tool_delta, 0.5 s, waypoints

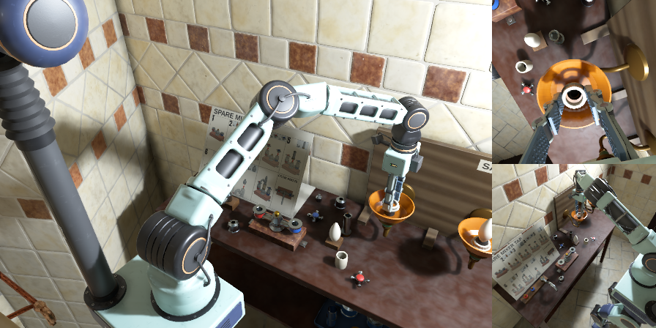R 371 789 836, 0 100 -1, 64 1 77, 39. Camera 991, -4 61 79, 100 6 0

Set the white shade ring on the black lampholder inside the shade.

R500500518500500500491
